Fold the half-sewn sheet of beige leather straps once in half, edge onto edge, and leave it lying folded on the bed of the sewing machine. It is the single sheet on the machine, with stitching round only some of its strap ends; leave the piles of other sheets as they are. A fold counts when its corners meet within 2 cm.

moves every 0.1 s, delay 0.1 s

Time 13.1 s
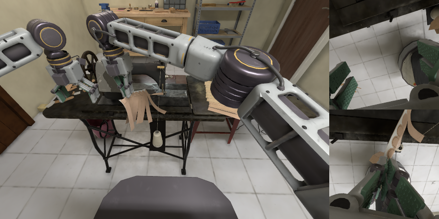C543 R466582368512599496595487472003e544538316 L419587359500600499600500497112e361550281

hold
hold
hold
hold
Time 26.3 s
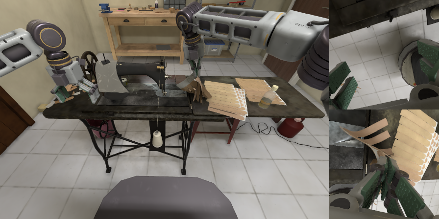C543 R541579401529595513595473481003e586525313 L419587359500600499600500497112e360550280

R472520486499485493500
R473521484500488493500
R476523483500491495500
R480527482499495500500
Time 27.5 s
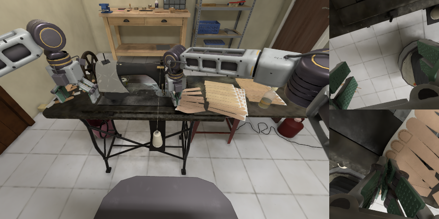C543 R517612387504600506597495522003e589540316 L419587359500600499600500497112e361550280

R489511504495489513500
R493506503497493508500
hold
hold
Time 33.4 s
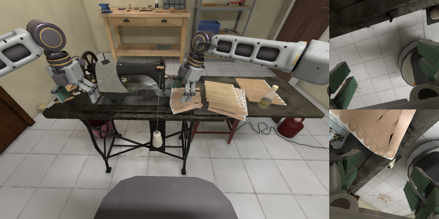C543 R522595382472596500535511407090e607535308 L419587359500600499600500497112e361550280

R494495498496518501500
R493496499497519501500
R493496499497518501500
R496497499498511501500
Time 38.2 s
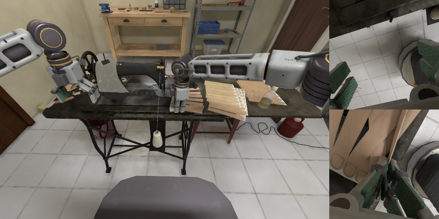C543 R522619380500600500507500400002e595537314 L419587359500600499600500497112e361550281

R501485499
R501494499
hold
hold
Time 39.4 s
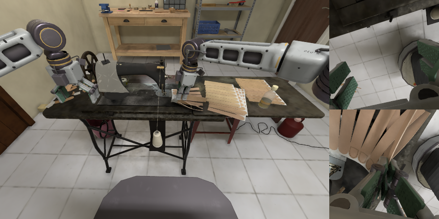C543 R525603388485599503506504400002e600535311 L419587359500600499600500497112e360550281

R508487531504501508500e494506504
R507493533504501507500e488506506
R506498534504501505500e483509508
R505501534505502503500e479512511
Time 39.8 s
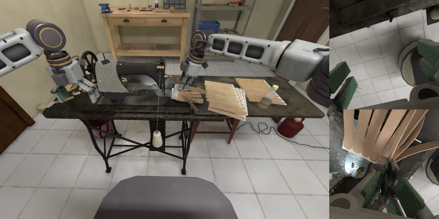C543 R528598402474596508504509400002e598537312 L419587359500600499600500497112e360550280

R504504533505502501500
R503508531505501500500
R502511529505501499500
R501512525504501499500
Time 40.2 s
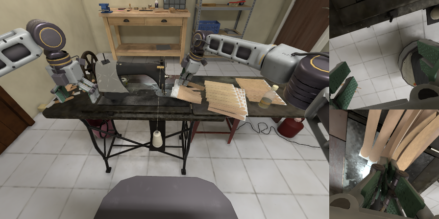C543 R530601416473595514502515401002e590542316 L419587359500600499600500497112e361550280

R500507514503501499500
hold
hold
hold
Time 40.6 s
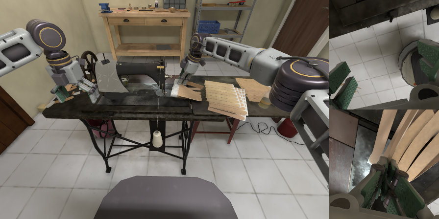C543 R530604421474595517502518402002e583545318 L419587359500600499600500497112e361550280

hold
hold
R500499498
hold
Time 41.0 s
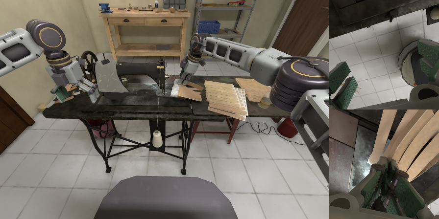C543 R530604421475595517502518402002e583545318 L419587359500600499600500497112e361550280

hold
hold
hold
hold
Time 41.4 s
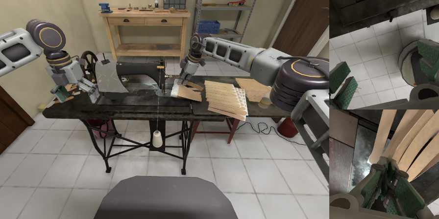C543 R530604421475595517502518402002e583545318 L419587359500600499600500497112e361550280

hold
hold
hold
hold
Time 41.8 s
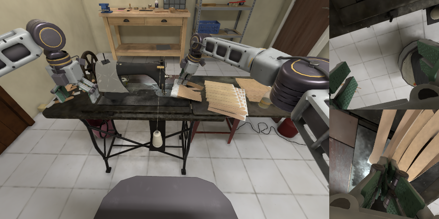C543 R530604421475595517502518402002e583545318 L419587359500600499600500497112e361550280

R499503507502500500500
R497509516504500500500
R497514515504500500500
R500515510503499500500
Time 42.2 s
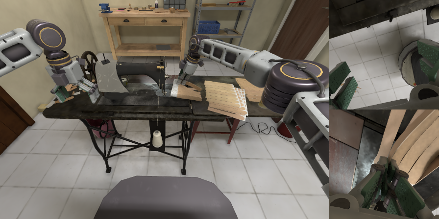C543 R529606425475595519502520402002e579547319 L419587359500600499600500497112e360550280

R502516504
R502515500
R501509498
hold
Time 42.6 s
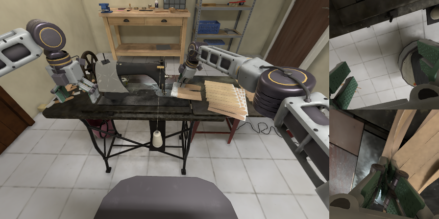C543 R529614428474594521503522403002e575552320 L419587359500600499600500497112e361550280

hold
hold
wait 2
R502498497
hold
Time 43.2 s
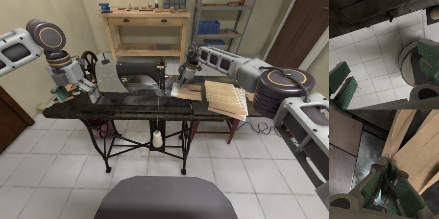C543 R529615428475594521503523403002e575552320 L419587359500600499600500497112e361550280

hold
hold
R501498499501500500534
R501496501
R501494504502501501500
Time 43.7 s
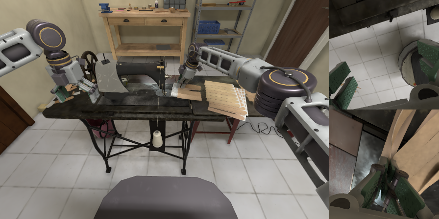C543 R529614428475594522503523403002e576552320 L419587359500600499600500497112e361550280

R500492506503501501500
R501489505503501500500
R502484502503501500500
R505478499501501500500
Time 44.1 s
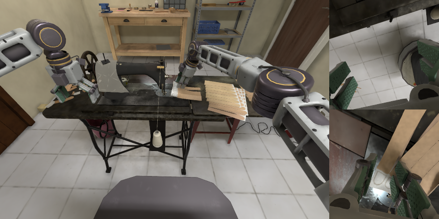C543 R529612431474593525501526403036e574551320 L419587359500600499600500497112e361550280

R509475495498502500540
R511480486496503499540
R511488479495504498540
R508495484496503499540
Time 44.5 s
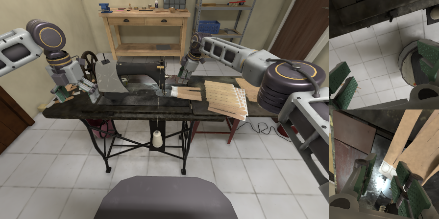C543 R532603429476594524499524403046e578547319 L419587359500600499600500497112e361550280

R504497493498501500526
hold
hold
hold
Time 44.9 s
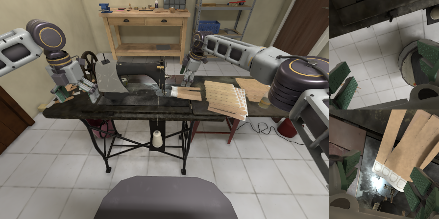C543 R533602426477595521496521402090e582545318 L419587359500600499600500497112e360550280

hold
R505503496499507497460
R508509494497514494460
R509511493496517493460
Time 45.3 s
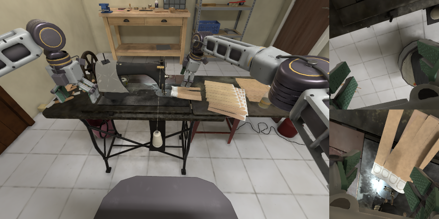C543 R534604425481596521490520402086e582544318 L419587359500600499600500497112e360550280

R509510493496517493460
R510510493496517492460
R509510493496517492460
R509511494496517493500
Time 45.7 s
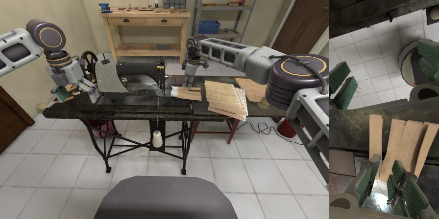C543 R538609423497598518468516407015e579544319 L419587359500600499600500497112e361550280

R509511494496516494500
R507514495497510496500
R503515497
R501514498
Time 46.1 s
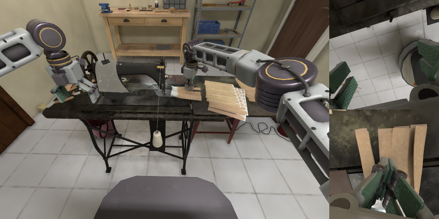C543 R541615421507599512453514413000e573546320 L419587359500600499600500497112e361550280

R500510498
R496504498
R491500498
R488500498
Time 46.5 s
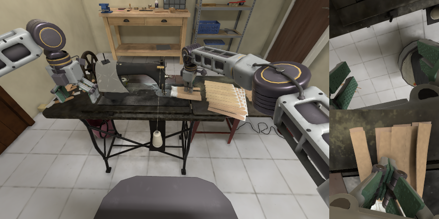C543 R540618421507599512453514413000e572549320 L419587359500600499600500497112e361550280

R490500498
R494500498
hold
hold
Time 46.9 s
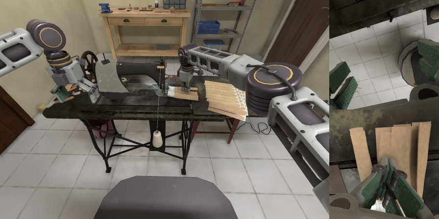C543 R536618422507599513453514413000e568550320 L419587359500600499600500497112e361550280

R501499498
R501496498
R501490498
R503479497502498502500
R505469495505496504540e525477498
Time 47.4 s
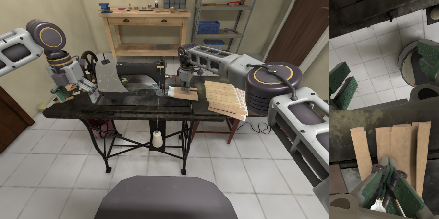C543 R536617422507599512453514413000e568549320 L419587359500600499600500497112e361550280

R507462494507493505540
R506460492509489505540
R504460488509487505540
R503460484509487504540
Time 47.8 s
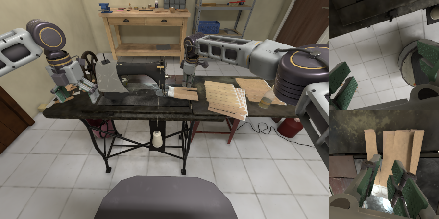C543 R537603420499597522461520410034e583537317 L419587359500600499600500497112e361550280

R501463479510487504540
R499466474510487505540
R497470470509487505526
R496473469509488505500
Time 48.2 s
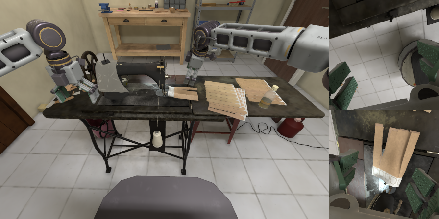C543 R537590413490593534475531408095e602528308 L419587359500600499600500497112e361550280

R497483478506492503500
hold
R500500499
hold
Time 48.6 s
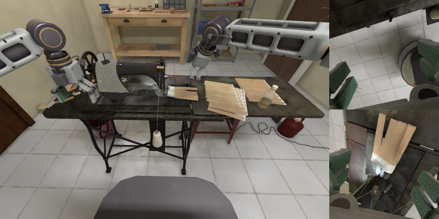C543 R536581403480588543486541410112e612526302 L419587359500600499600500497112e360550281

hold
R501498498
hold
hold
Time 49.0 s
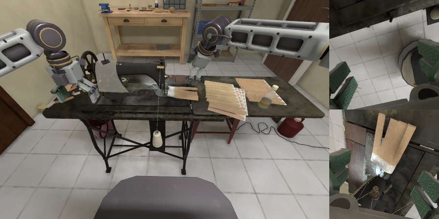C543 R536581403480589542486540409112e612526301 L419587359500600499600500497112e360550280

hold
hold
hold
hold
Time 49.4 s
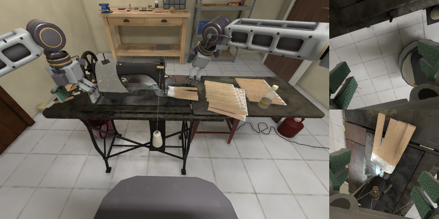C543 R536581403480589542486540409112e612526301 L419587359500600499600500497112e360550280

hold
hold
hold
hold
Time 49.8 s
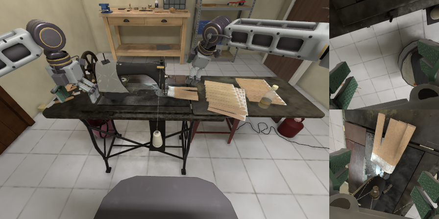C543 R536581403480589542486540409112e612526302 L419587359500600499600500497112e360550281

done
